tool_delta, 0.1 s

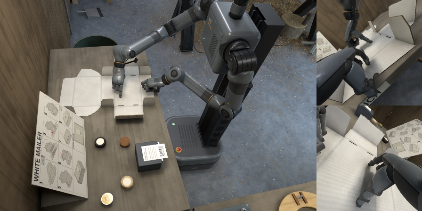R -118 1090 953, -2 100 -2, -10 -2 -99, 67, tips 17 -11 122, 29 102 125, 6 44 75, -13 41 67. L 58 1100 962, -20 98 0, 98 20 3, 25, tips 18 -17 108, 26 -74 109, 6 -44 75, -13 -40 66. Base. Camera 1105, 8 79 61, 99 -10 0

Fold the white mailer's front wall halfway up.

R505497519501502500485t506519504i499486503m500500500r500500500 L499494504500500500499t500498500i500500500m500501499r500500500 B500500500
